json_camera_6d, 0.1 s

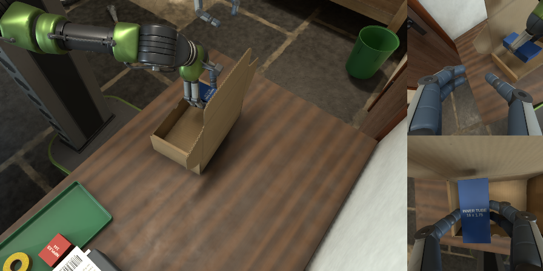R 10 -110 784, 30 55 78, -49 79 -37, 44, tips 0 -31 145, 12 31 146, -12 31 146. L 56 -318 779, 55 79 27, -83 53 15, 35, tips 0 27 145, 12 -25 147, -12 -26 147. Base. Camera 745, 1 -52 -86
{"right": {"position": [0.010, -0.110, 0.784], "rotation": [0.817, 0.278, -0.506, -0.495, 0.789, -0.365], "gripper": 0.044, "thumb": [0.000, -0.031, 0.145], "index": [0.012, 0.031, 0.146], "middle": [-0.012, 0.031, 0.146]}, "left": {"position": [0.056, -0.318, 0.779], "rotation": [0.022, 0.308, -0.951, -0.834, 0.530, 0.153], "gripper": 0.035, "thumb": [0.000, 0.027, 0.145], "index": [0.012, -0.025, 0.147], "middle": [-0.012, -0.026, 0.147]}, "base": [0.000, 0.000, 0.000]}

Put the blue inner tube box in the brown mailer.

{"right": {"position": [0.010, -0.105, 0.793], "rotation": [0.817, 0.278, -0.506, -0.494, 0.789, -0.364], "gripper": 0.030, "thumb": [0.000, -0.018, 0.142], "index": [0.012, 0.019, 0.143], "middle": [-0.012, 0.019, 0.144]}, "left": {"position": [0.056, -0.318, 0.779], "rotation": [0.022, 0.309, -0.951, -0.834, 0.530, 0.153], "gripper": 0.035, "thumb": [0.000, 0.027, 0.146], "index": [0.012, -0.026, 0.147], "middle": [-0.012, -0.026, 0.147]}, "base": [0.000, 0.000, 0.000]}
